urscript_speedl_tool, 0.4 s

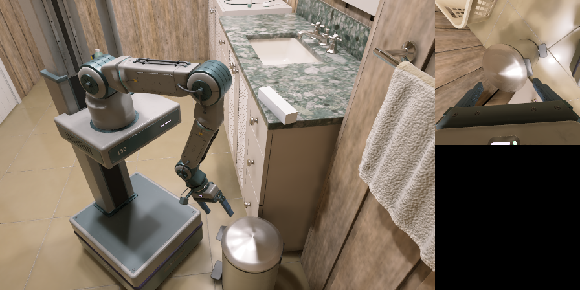R -9 873 696, 47 86 -19, -72 50 49, 110. Camera 1386, -1 62 78, 100 1 0

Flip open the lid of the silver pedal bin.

speedl(in_tool([-0.030, 0.084, 0.130, 0.19, -0.03, -0.40]), a=5)
rq_move(0)
